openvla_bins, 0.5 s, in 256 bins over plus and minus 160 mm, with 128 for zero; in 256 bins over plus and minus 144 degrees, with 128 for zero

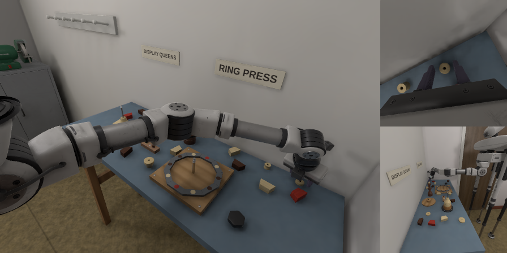R 395 185 643, 34 62 71, 61 43 -66, 45. Base. Camera 498, 5 -85 -52

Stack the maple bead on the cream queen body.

128 131 130 128 128 128 11 128 128 128
